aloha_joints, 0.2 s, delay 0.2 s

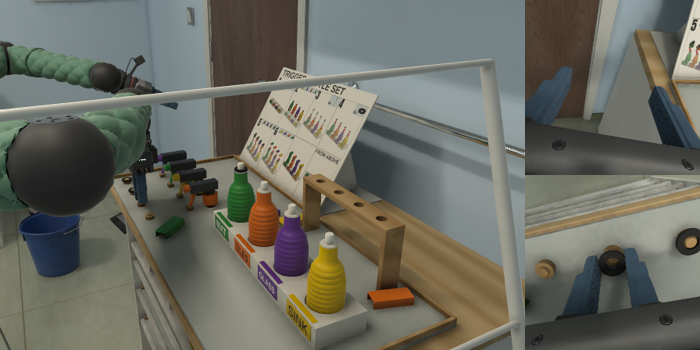R joints 95 25 -97 119 -88 83 -107, 590 68 35, 0 0 -100, -35 94 0, 25. L joints 90 95 -93 137 27 -52 -107, 650 503 151, 91 11 -41, 12 -99 0, 78. Torso joints 570. Base. Camera 751 -969 498, 11 92 -38, 99 -12 0
[1.574, 1.660, -1.620, 2.397, 0.468, -0.913, -1.872, 0.71, 1.664, 0.429, -1.692, 2.069, -1.542, 1.455, -1.864, 0.23, 0.570, 0.000, 0.000, 0.000]

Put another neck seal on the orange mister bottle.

[1.574, 1.660, -1.620, 2.397, 0.468, -0.913, -1.872, 0.71, 1.703, 0.508, -1.654, 2.025, -1.481, 1.501, -1.957, 0.00, 0.570, 0.000, 0.000, 0.000]
